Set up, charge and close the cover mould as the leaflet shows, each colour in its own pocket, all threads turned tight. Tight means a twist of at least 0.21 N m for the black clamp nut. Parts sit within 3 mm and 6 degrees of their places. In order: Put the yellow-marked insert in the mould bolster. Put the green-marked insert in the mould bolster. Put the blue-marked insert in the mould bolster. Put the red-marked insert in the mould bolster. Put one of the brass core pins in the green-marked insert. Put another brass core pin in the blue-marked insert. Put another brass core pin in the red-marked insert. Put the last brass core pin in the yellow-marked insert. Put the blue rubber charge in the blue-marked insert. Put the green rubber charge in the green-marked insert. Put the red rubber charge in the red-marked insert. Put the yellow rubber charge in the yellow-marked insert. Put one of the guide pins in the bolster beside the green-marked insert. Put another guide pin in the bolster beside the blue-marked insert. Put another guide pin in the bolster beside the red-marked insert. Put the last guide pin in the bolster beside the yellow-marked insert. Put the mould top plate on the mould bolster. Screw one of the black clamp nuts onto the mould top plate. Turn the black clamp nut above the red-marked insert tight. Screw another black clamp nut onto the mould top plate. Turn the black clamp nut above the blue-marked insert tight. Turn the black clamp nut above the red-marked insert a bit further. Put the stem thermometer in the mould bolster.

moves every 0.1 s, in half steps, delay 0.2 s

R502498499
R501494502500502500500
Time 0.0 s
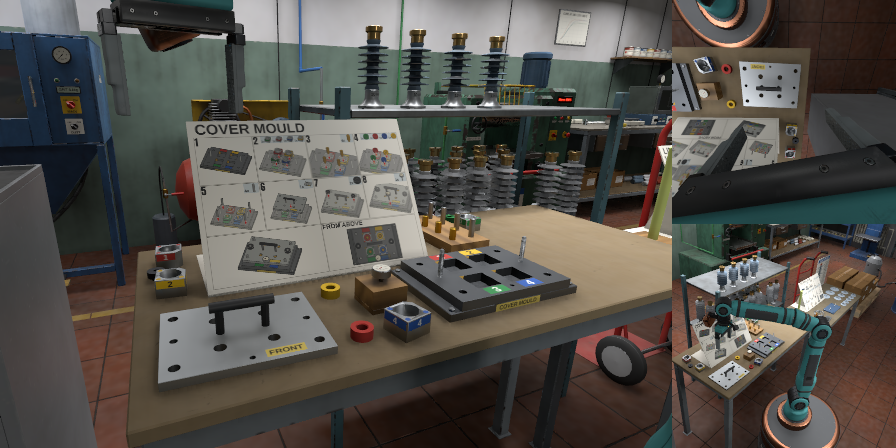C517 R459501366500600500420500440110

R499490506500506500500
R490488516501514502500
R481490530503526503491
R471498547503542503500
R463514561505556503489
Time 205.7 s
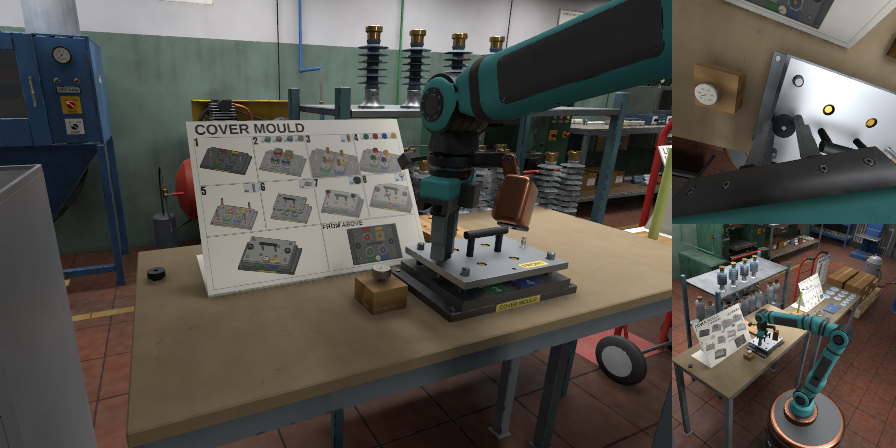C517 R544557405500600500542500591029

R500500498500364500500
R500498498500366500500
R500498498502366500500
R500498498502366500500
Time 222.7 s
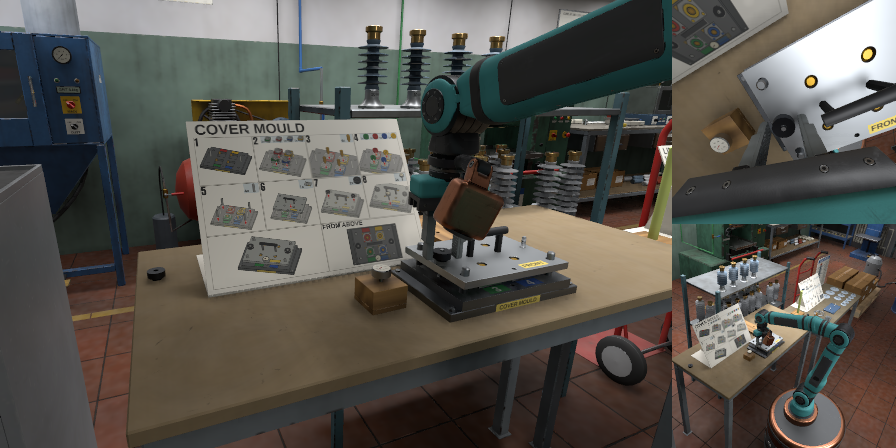C517 R544558405500600501598500520039

R502498499500500500481
hold
hold
hold
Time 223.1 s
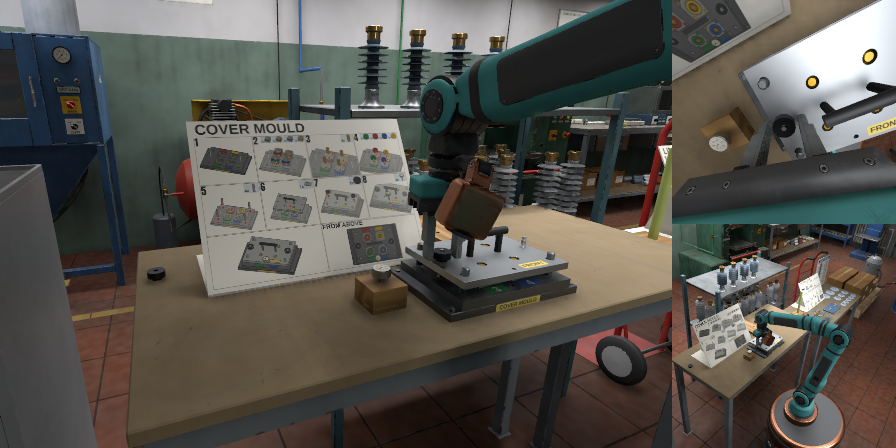C517 R544558405500600500598500520028

R500498500500508500500
R500498500500546500500
R500498500500590500490
R500498500500620500500
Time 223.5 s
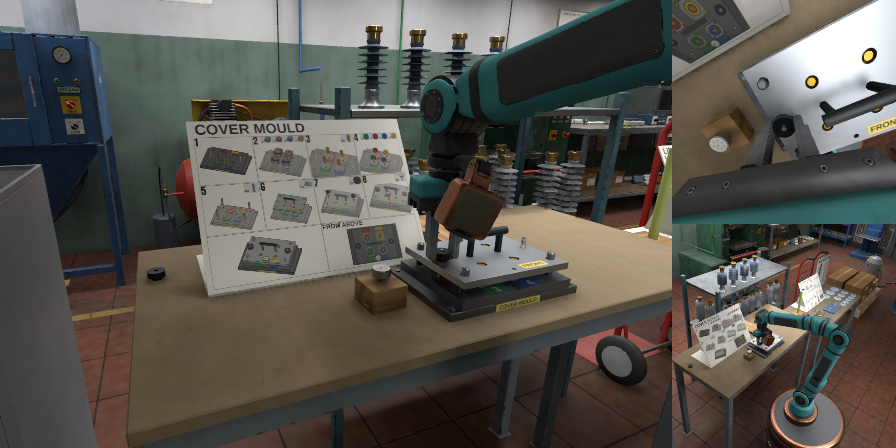C517 R544558405500600500599500512027

R502498500500632500500
R502498499500634500500
R502498499500636500500
R502498499500636500500
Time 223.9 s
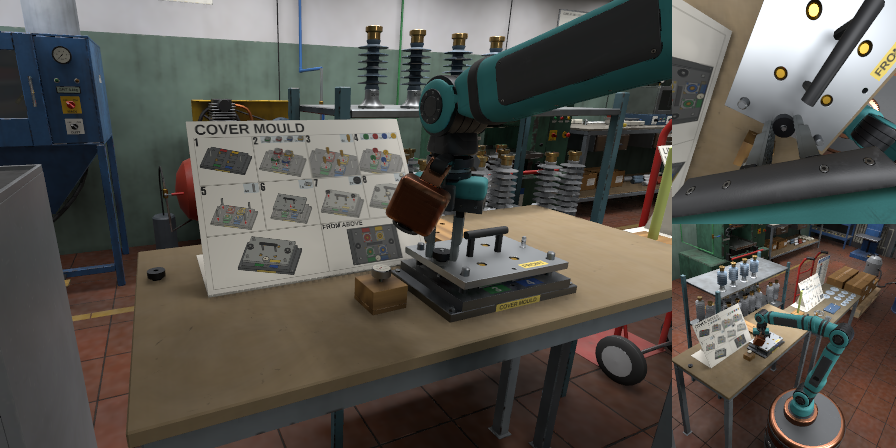C517 R544558405500600500580500441027

R502498499502636500500
R502498499502636500500
R502498499502636500500
R502498499502636500500
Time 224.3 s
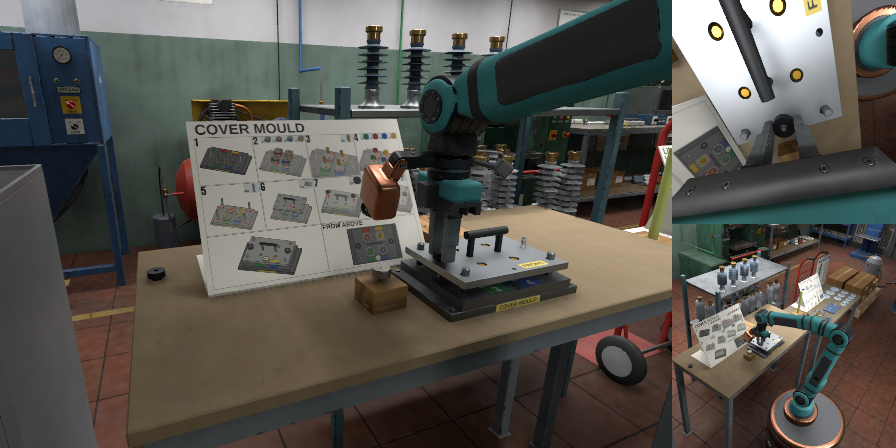C517 R544558405500600500511500401027

R502498499502634500500
R502498499500634500500
R502498499500636500500
R502498499500636500500
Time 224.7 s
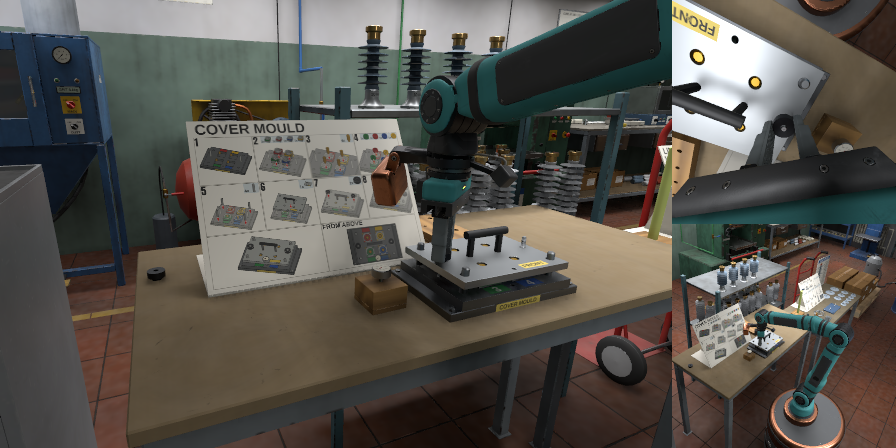C517 R544558405500600500434500424027

R503498497500636500500
R503498497500634500500
R501498496500634500500
R501498496500634500500
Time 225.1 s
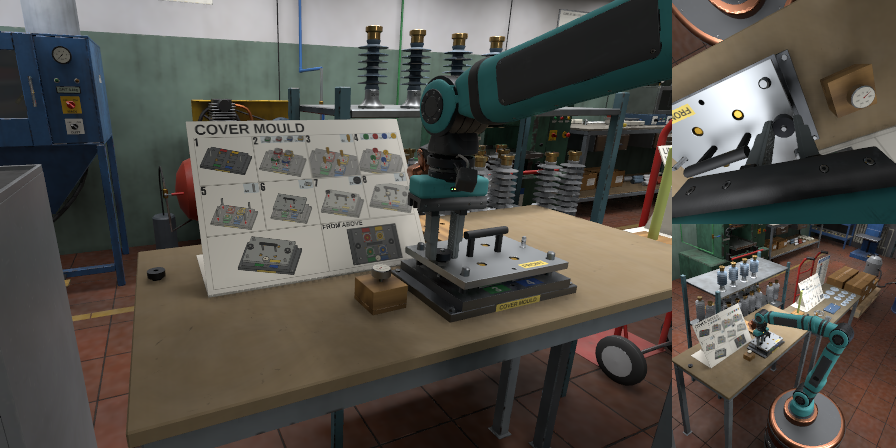C517 R544558405500600500400500497027

R501498496500636500500
R501498496500636500500
R500498498500636500500
R500498498500634500500
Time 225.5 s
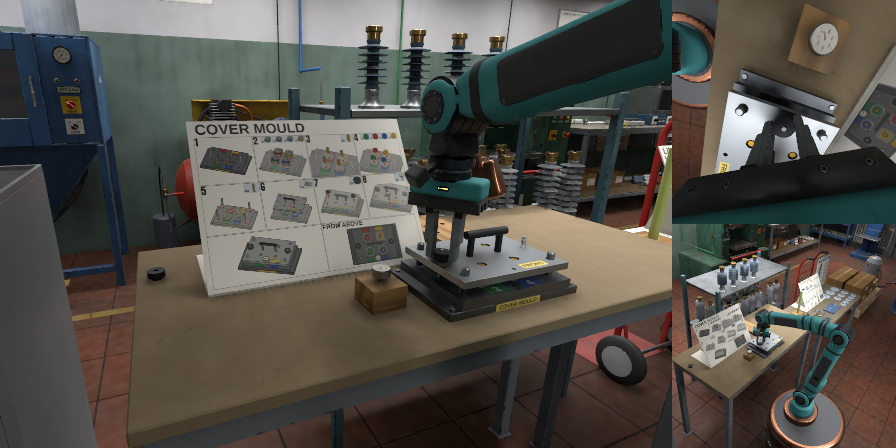C517 R544558405500600500430500572027

R500498498500634500500
R500498498500634500500
R500498498500634500500
R500498498500634502500
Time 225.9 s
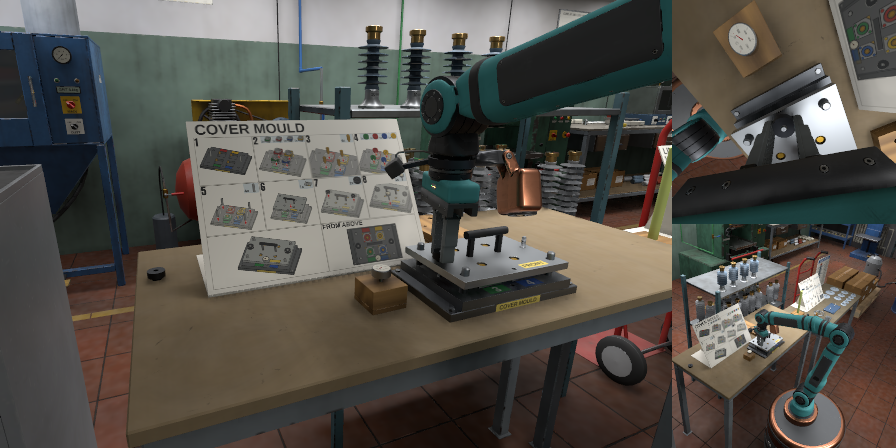C517 R544558405500600500506499600027

R500498498500626502500
R500498498500588502500
R500498498500546500500
hold
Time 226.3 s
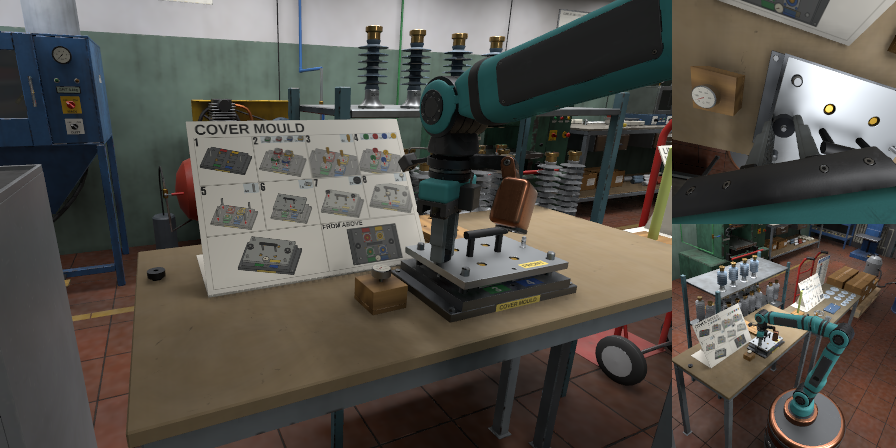C517 R544558405500600500572500570027

hold
hold
R500498500500458500511
R500498500500414500500
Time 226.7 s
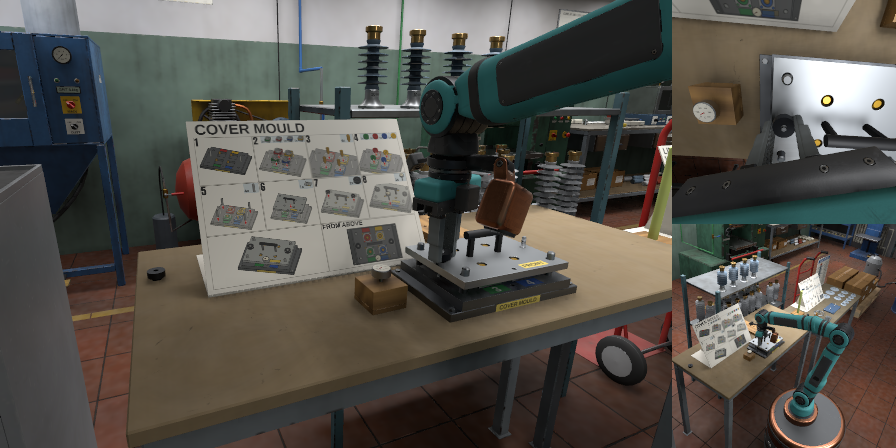C517 R544558405500600500576500565027

R500498498500384500500
R500498498500376500500
R500498498500376500500
R502498499500376500500
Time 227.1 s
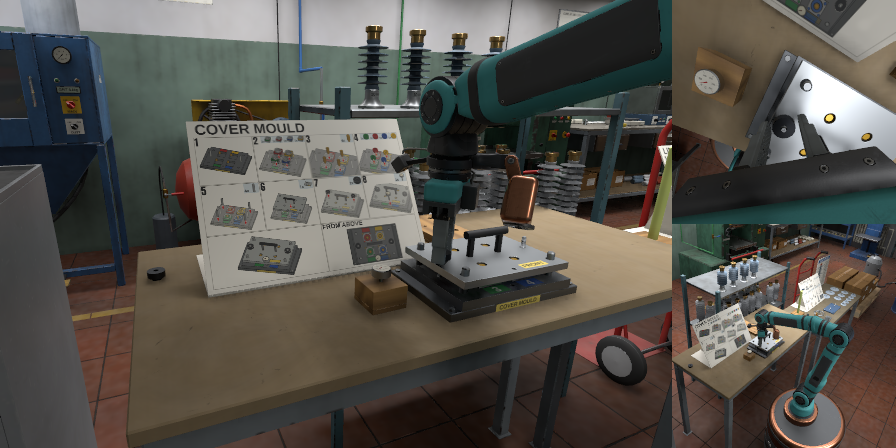C517 R544558405500600500527500596038

R502498499500376500500
R500498498500376500500
R500498498502376500500
R500498498502376500500
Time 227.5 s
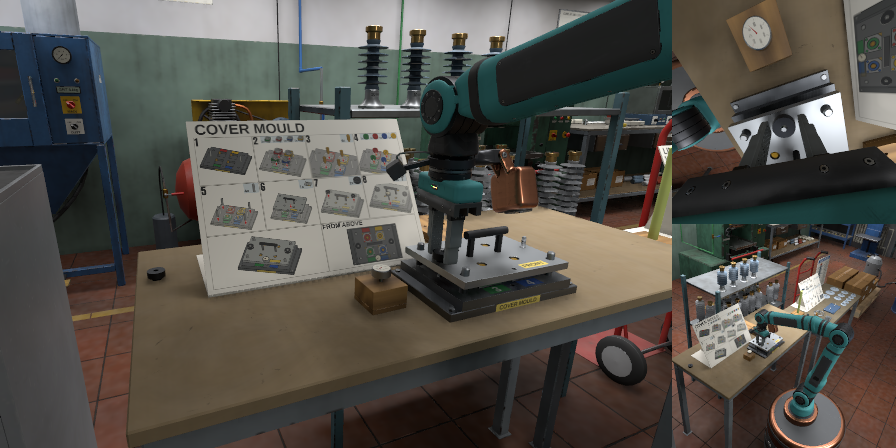C517 R544558405500600500453500588038

R502498499502376500500
R500498498500376500500
R500498498500376500500
R500498498500376500500
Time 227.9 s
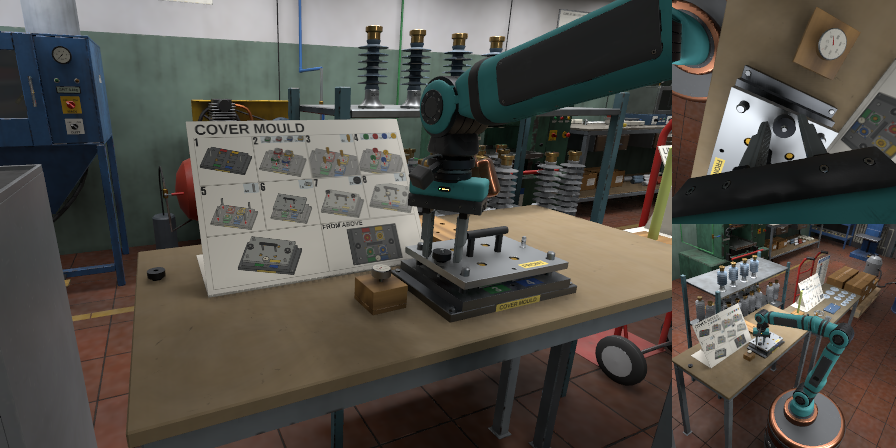C517 R544558405500600500405500531038

R502498499500376500500
R502498499500376500500
R500498498500376502500
R500498498500376502500
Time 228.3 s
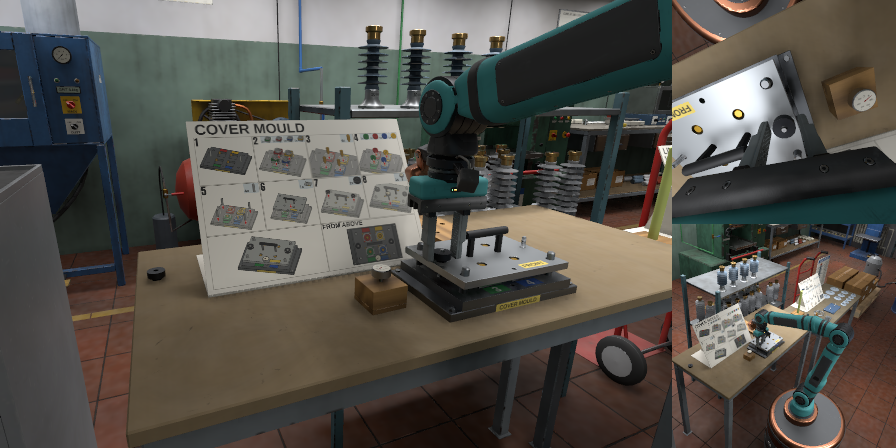C517 R544558405501600500410501456038

R500498498500376502500
R502498499500376500500
R500498500500376500500
R500498500500382500500
